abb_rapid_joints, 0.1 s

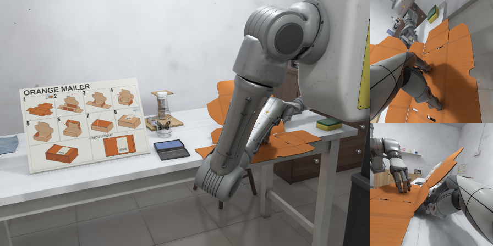R joints 33 20 0 60 96 -98 -61, 595 -159 773, -36 62 -70, 28 79 55, 0, tips 19 50 132, 27 55 135, 7 52 134, -11 52 130. L joints 9 18 -50 125 6 -78 1, 450 25 767, 18 11 -98, -57 82 -1, 90, tips 10 -1 136, 24 -107 137, 6 -108 136, -11 -110 131. Torso joints 719. Base. Camera -555 670 1263, 89 -31 -32, -34 -94 -3
T_ROB_R: MoveAbsJ [33.0,19.5,0.0,60.0,96.2,-97.7,-60.7], vmax, fine, tool0;
T_ROB_R: g_MoveTo 0.0;
T_ROB_R: Set_thumb [18.7,50.2,132.2];
T_ROB_R: Set_index [27.5,54.9,135.4];
T_ROB_R: Set_middle [6.6,52.3,134.1];
T_ROB_R: Set_ring [-11.1,52.1,130.0];
T_ROB_L: MoveAbsJ [8.8,18.1,-49.9,125.0,6.2,-78.0,0.6], vmax, fine, tool0;
T_ROB_L: g_MoveTo 90.2;
T_ROB_L: Set_thumb [10.3,-1.0,135.9];
T_ROB_L: Set_index [23.9,-106.5,136.6];
T_ROB_L: Set_middle [6.3,-108.2,135.8];
T_ROB_L: Set_ring [-11.3,-110.5,131.2];
Set_torso [718.6];
Set_base [0.0,0.0,0.0];

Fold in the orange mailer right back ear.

T_ROB_R: MoveAbsJ [33.2,19.5,-0.1,59.7,96.2,-97.7,-60.8], vmax, fine, tool0;
T_ROB_R: g_MoveTo 0.2;
T_ROB_R: Set_thumb [17.7,46.3,133.2];
T_ROB_R: Set_index [25.5,52.9,135.4];
T_ROB_R: Set_middle [6.6,53.3,135.1];
T_ROB_R: Set_ring [-11.1,54.3,130.9];
T_ROB_L: MoveAbsJ [9.1,17.9,-50.2,123.4,6.1,-78.9,0.7], vmax, fine, tool0;
T_ROB_L: g_MoveTo 94.2;
T_ROB_L: Set_thumb [9.3,1.0,134.9];
T_ROB_L: Set_index [24.9,-107.6,136.5];
T_ROB_L: Set_middle [6.3,-108.6,135.8];
Set_torso [717.7];
